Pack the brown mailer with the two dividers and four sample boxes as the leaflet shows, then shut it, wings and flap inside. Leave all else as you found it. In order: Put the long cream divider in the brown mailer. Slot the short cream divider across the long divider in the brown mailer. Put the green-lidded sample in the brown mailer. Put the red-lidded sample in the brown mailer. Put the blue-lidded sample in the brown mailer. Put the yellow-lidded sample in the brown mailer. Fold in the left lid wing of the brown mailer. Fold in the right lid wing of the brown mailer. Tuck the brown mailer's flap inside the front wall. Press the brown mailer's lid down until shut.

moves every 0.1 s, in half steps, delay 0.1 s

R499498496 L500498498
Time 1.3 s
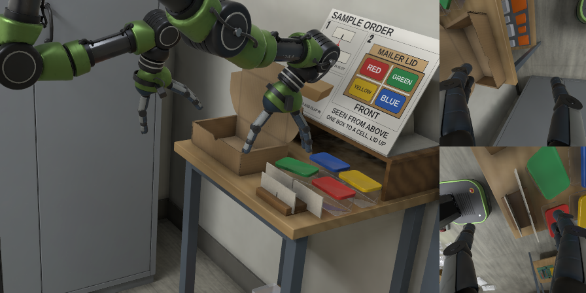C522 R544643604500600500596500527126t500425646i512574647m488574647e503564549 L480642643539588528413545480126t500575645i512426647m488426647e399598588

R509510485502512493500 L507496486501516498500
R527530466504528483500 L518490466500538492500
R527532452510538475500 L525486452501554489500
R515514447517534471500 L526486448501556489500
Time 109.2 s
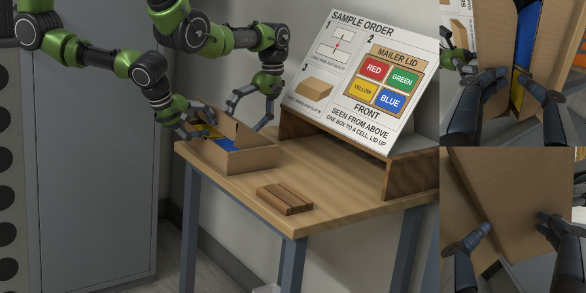C522 R528653676450581471421443479078t500453646i512548647m488548646e485583626 L504654659580546539461589477015t500516645i512483647m488484647e389602679

R486512493511500479500 L492518494i500498500
R488512493511500479500 L492520494m500493501
R488512495510500481500m500497501 L492518494500500498500i500499500m500494501
R493510496506500484500 L488512493
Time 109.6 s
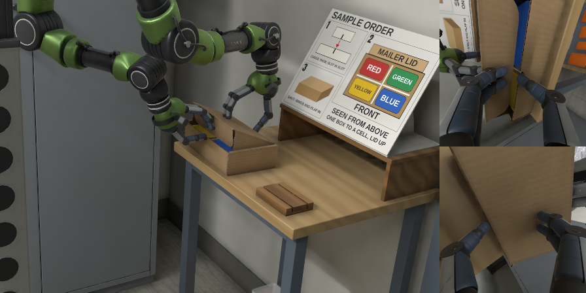C522 R528654675458588476415453476080t500451646i512548647m488548646e479589621 L502657658579548539459588475013t500514645i512483647m488484647e389602679

R496508499505498488500 L481504490
R498510499505500488500 L470498489t500505502i500499501
R498510500507500486500 L462490489t500502501m500494502
R496510499508500483500 L449484492i500502499
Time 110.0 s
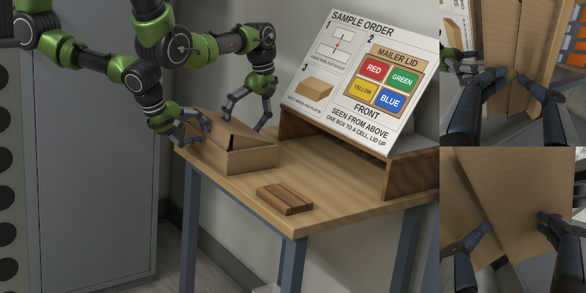C522 R528655675464591479413459474081t500451646i512548647m488550646e475591618 L499658657579547539460588475017t500516646i512483648m488481647e387602680

R493510498508500483500i500499500m500494501 L437478497m500503500
R491514498510500481500m500492502 L432472509m500506499
R491520496513500476500 L432470517
R488524495513500472500i500497501m500490502 L437466526m500504499
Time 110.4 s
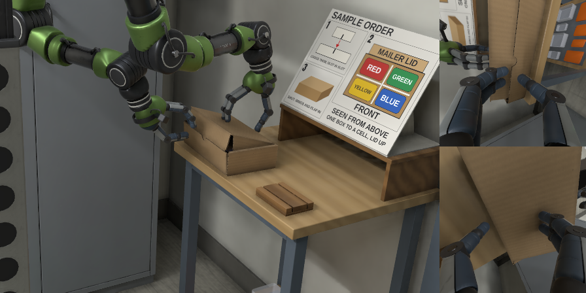C522 R528655675470594484410467472083t500451646i512551646m488552646e473593615 L489655657579547539459588475016t500517646i512485647m488482648e381601684

R486530493515500469500i500495501 L440466532m500502499
R484536494513502472500m500487502 L448468532
R483540492512502474500i500493502m500486502 L455472528
Ri500492502m500485502 L472480520502500500500
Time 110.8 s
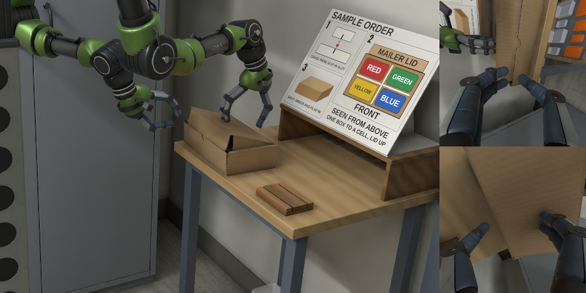C522 R528653675480597490407478469084t500451646i512551645m488553646e468596611 L479649661579547539459588475014t500517646i512485646m488485647e371599691

R488546493506502482500m500485502
Ri500492503m500485502 L498496507
R490548494504504484500m500484502
hold
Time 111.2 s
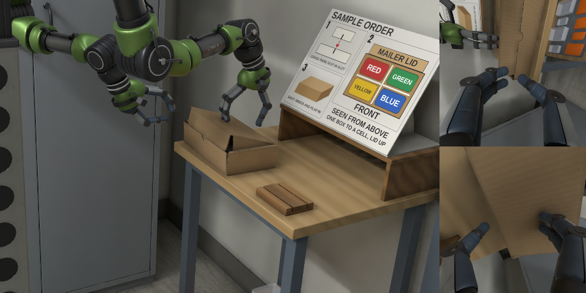C522 R528653675482598491407480468083t500451646i512550645m488552645e467596609 L476648663579547539460588476014t500517646i512485646m488485647e368598693

Ri500491504m500483503
Rm500482503
Ri500490504
Rm500481502
Rm500481502 L507502502
Rm500480502
Ri500490504 L507502504
